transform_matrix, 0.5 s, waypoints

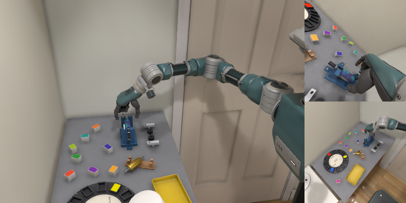R 588 -363 978, 0 -12 -99, 100 2 0, 44, tips 15 6 124, 15 88 125, 7 43 74, -10 40 66, -21 39 60. Base. Camera 618 596 1610, -12 -85 -50, -99 14 1
matrix: -0.021 1.000 -0.002 0.588 0.992 0.020 -0.121 -0.363 -0.121 -0.005 -0.993 0.978; gripper: 0.044; thumb: 0.015 0.006 0.124; index: 0.015 0.088 0.125; middle: 0.007 0.043 0.074; ring: -0.010 0.040 0.066; little: -0.021 0.039 0.060
base: 0.000 0.000 0.000

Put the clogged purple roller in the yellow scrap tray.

matrix: -0.020 1.000 0.001 0.588 0.992 0.020 -0.122 -0.363 -0.122 -0.002 -0.993 0.965; gripper: 0.035; thumb: 0.015 0.015 0.124; index: 0.015 0.079 0.125
